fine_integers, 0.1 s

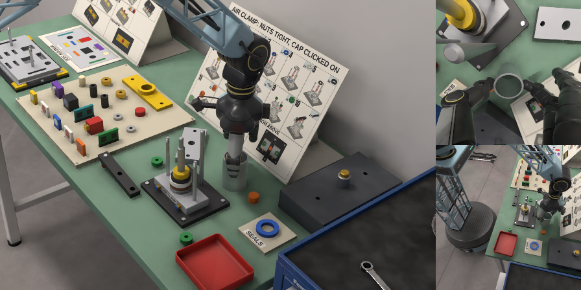R 754 -221 77, 1 1 -100, 70 71 1, 52, tips 0 -38 175, 30 95 176, 0 37 178, -30 95 176. Base. Camera -7 -1116 981, 50 63 -60, 80 -60 4
75435,-22137,7699,11902,29059,201,5153,0,-3828,17509,3034,9478,17605,0,3655,17765,-3034,9472,17623,0,0,0

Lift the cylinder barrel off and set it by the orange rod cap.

75441,-22140,7687,11906,29059,206,5692,0,-4209,17523,3034,9528,17531,0,3971,17771,-3034,9434,17640,-15,-4,1
